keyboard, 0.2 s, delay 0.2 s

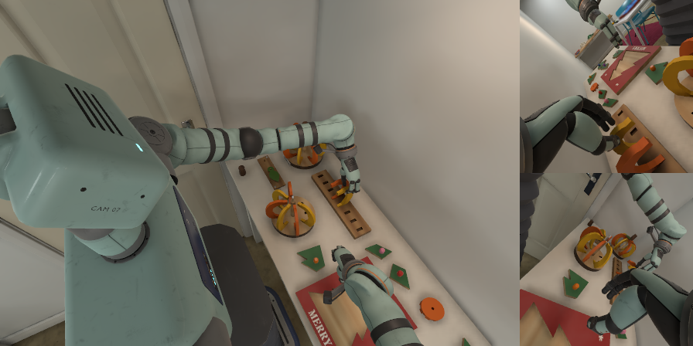R 138 784 244, 0 100 0, -7 0 100, 42, tips 13 12 105, 18 66 105, 3 67 105. L 211 800 514, 0 100 0, -41 0 91, 15, tips 12 -26 104, 20 -53 105, 5 -54 105. Base. Camera 936, -8 80 59, 100 10 0

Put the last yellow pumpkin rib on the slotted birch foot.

L> f1 x9 thumb 0 -1 0 index 0 1 0 middle 0 2 0
